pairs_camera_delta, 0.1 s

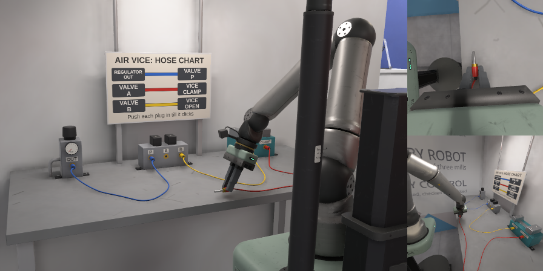R 75 156 1237, -39 92 0, -44 -19 88, 14. Base. Camera 438, 2 -98 -20

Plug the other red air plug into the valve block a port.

position x=-17 y=-36 z=+12 rotation rx=-0.1 ry=+8.3 rz=-0.6 grip=-14
